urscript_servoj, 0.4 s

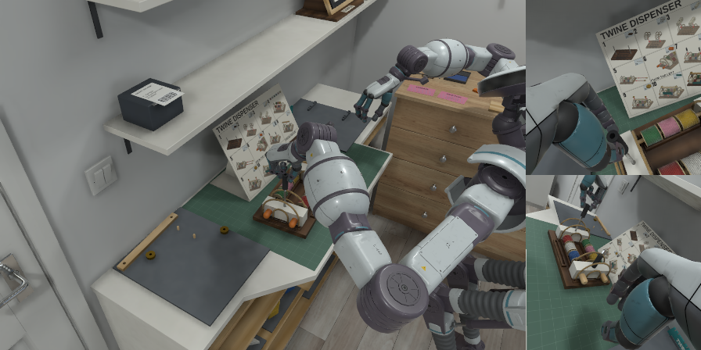R joints 131 50 -80 123 93 -53 11, 624 -2 213, 7 16 -98, 41 89 18, 28, tips 21 34 153, 30 82 155, 6 82 154. L joints 139 94 -84 124 77 -75 53, 606 480 206, 6 -17 -98, -95 -32 0, 5, tips 21 -40 153, 24 -74 155, 9 -55 79. Torso joints 285. Base. Camera -92 1229 1034, 57 -53 -63, -69 -73 -1
servoj([2.2883, 0.8795, -1.3914, 2.1525, 1.6190, -0.9337, 0.1924]) # right
rq_move(195) # right
set_thumb([0.021, 0.034, 0.153]) # right
set_index([0.030, 0.082, 0.155]) # right
set_middle([0.006, 0.082, 0.154]) # right
servoj([2.4184, 1.6449, -1.4677, 2.1710, 1.3499, -1.3045, 0.9333]) # left
rq_move(245) # left
set_thumb([0.021, -0.040, 0.153]) # left
set_index([0.024, -0.074, 0.155]) # left
set_middle([0.009, -0.055, 0.079]) # left
set_torso([0.285])
set_base([0.000, 0.000, 0.0000])

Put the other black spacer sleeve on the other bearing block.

rq_move(194) # right
set_thumb([0.022, 0.034, 0.153]) # right
set_index([0.030, 0.083, 0.155]) # right
servoj([2.3959, 1.6552, -1.4814, 2.1802, 1.3300, -1.2739, 0.9404]) # left
rq_move(255) # left
set_thumb([0.023, -0.048, 0.151]) # left
set_index([0.025, -0.065, 0.153]) # left
set_base([0.000, 0.000, 0.0001])
